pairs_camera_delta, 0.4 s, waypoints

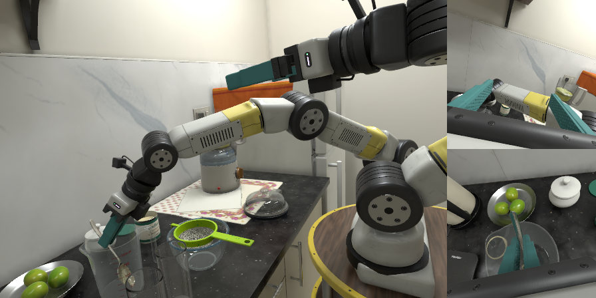R -279 217 660, -53 81 23, 24 -12 96, 9. L 59 -125 479, -67 3 74, 70 -28 65, 110. Camera 459, -10 -97 -22

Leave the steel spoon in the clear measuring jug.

R: position x=+2 y=+11 z=+2 grip=-9 | L: position x=+0 y=+0 z=+0 rotation rx=+0.0 ry=+0.0 rz=+0.1
